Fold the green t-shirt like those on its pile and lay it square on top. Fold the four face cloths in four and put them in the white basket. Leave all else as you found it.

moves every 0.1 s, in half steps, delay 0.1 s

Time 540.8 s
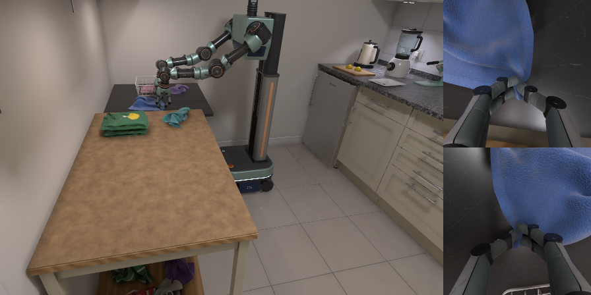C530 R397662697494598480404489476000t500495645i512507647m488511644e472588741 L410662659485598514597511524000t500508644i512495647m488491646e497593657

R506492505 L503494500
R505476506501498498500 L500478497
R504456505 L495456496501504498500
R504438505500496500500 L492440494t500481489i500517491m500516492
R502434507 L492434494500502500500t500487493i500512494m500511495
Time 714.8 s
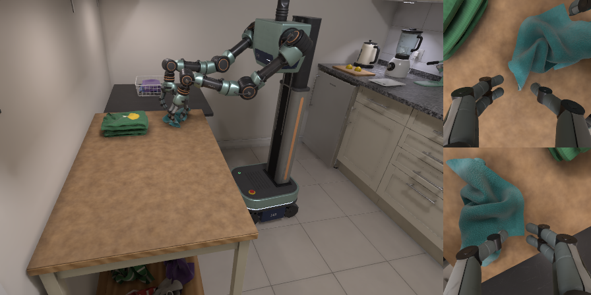C530 R430643611497599488403500526029t500476646i512522646m488523646e502586655 L447643573476596511563507577044t500531645i512470646m488470646e538599582

R503532500 L502534501
R503522500 L502524501
R503512500 L503514502
hold
hold
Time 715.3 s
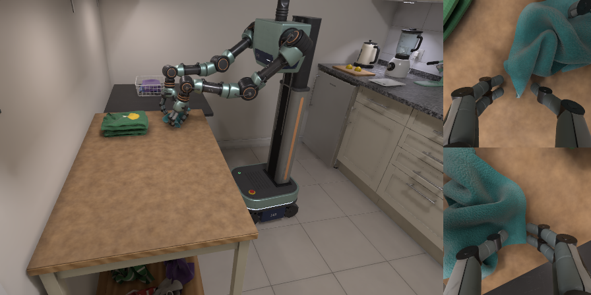C530 R430650610497599488404500526029t500476646i512522646m488523646e502586655 L447651574476596511563507577044t500531645i512470646m488470646e539600582

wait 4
L500496500
hold
L502498501
hold
hold
L502500501
